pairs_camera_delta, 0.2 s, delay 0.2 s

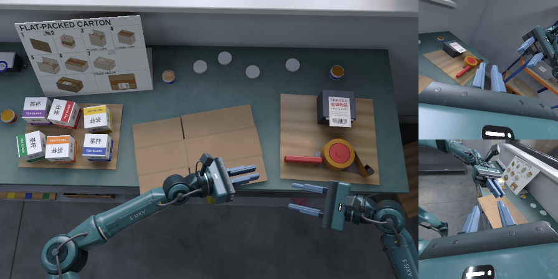R 213 141 867, -90 -14 42, 16 -99 1, 40. L 116 89 932, 95 -18 27, 30 78 -55, 14. Base. Camera 1265, 0 -30 -95

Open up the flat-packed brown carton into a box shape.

R: position x=-8 y=-16 z=+5 rotation rx=-5.2 ry=-4.4 rz=+6.6 | L: position x=-7 y=-14 z=+18 rotation rx=-6.3 ry=+0.1 rz=-6.9 | base forward=+0 left=+0 turn_left=+0.0
